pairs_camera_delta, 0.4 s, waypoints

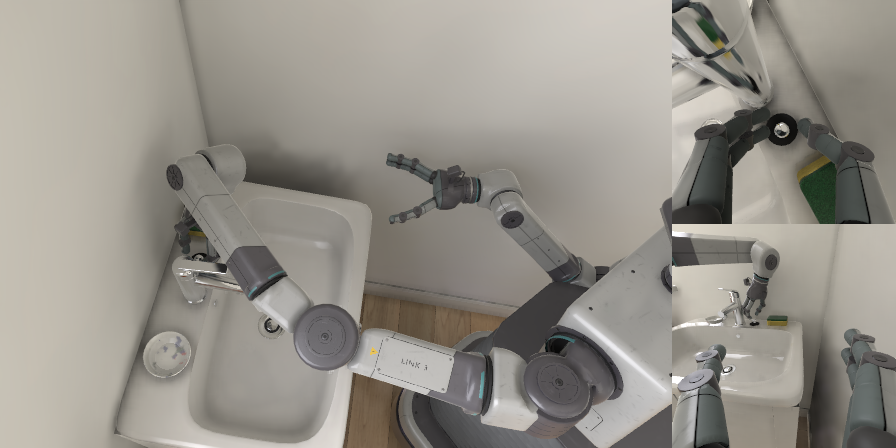R 128 -78 1133, -100 -2 -2, 1 -90 43, 126, tips 0 -75 146, 12 74 147, -12 74 147. L -299 65 1097, -36 73 58, -79 -57 22, 30, tips 0 24 146, 12 -23 147, -12 -23 147. Camera 1913, 9 -47 -88

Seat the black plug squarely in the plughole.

R: position x=+0 y=+0 z=+1 | L: position x=+5 y=+4 z=+19 rotation rx=+0.2 ry=+1.5 rz=+1.5 grip=-1 thumb thumb_x=+0 thumb_y=+0 thumb_z=+0 index index_x=+0 index_y=+0 index_z=+0 middle middle_x=+0 middle_y=+0 middle_z=+0
